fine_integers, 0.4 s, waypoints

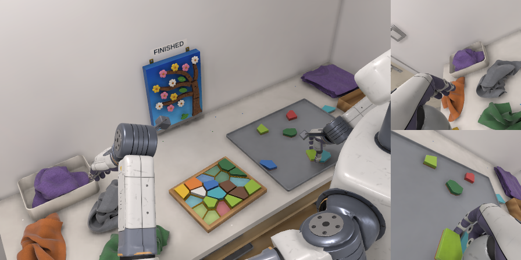R 314 -392 70, 0 0 -100, 65 -76 0, 31, tips 15 15 124, 15 77 125, 7 45 63, -10 42 56, -22 41 51. L 564 284 358, 0 0 -100, -100 0 0, 96, tips 15 12 123, 21 -106 124, 4 -106 125, -12 -107 122, -28 -104 102. Base. Camera 13 650 1028, 49 -59 -63, -79 -61 -5
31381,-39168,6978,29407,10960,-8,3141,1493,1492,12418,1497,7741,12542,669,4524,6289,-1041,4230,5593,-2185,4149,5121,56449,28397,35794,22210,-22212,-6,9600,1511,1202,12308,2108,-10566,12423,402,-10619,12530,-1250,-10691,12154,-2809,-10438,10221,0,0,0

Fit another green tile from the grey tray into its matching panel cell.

35101,-29393,6912,26236,17402,68,1556,1534,2734,12241,1606,6546,12360,671,4492,6271,-1064,4256,5554,-2126,4103,5161,56432,28404,35795,22206,-22210,3,9600,1511,1202,12308,2108,-10566,12423,402,-10619,12530,-1250,-10691,12154,-2809,-10437,10221,-2,-9,-1
